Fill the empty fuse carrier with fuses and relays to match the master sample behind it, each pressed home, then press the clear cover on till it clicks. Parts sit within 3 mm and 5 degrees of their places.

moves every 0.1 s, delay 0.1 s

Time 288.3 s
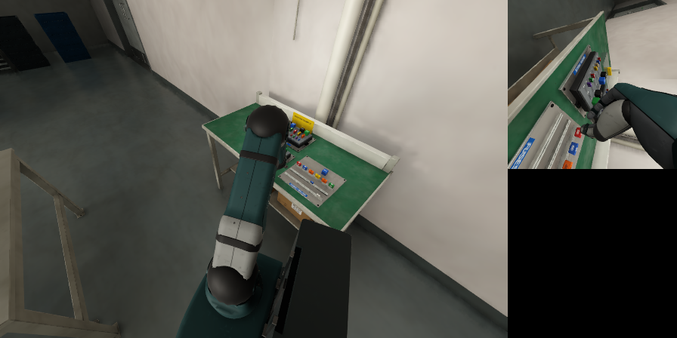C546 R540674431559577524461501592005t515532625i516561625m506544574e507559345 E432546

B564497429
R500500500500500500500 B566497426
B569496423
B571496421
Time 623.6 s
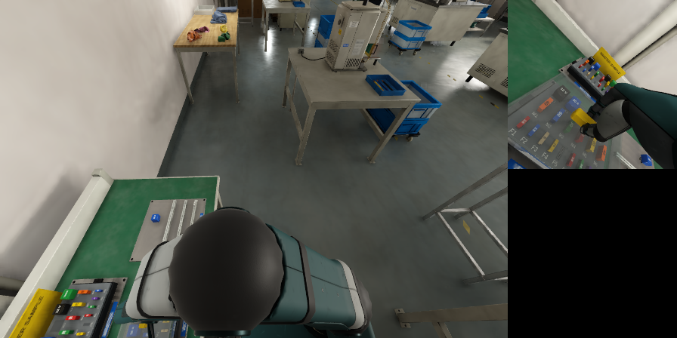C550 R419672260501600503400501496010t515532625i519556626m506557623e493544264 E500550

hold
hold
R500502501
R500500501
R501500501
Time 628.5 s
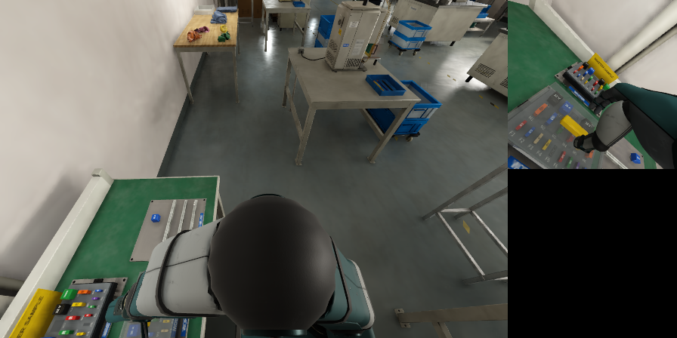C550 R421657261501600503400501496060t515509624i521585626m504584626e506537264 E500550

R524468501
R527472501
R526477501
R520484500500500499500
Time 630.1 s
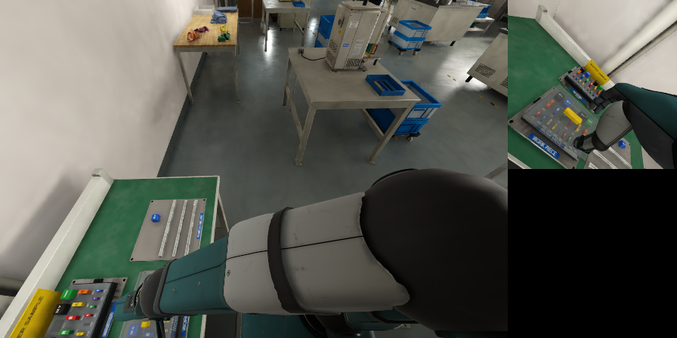C550 R436642261501600503400502496060t515509624i521585626m504584626e529530264 E500550

done
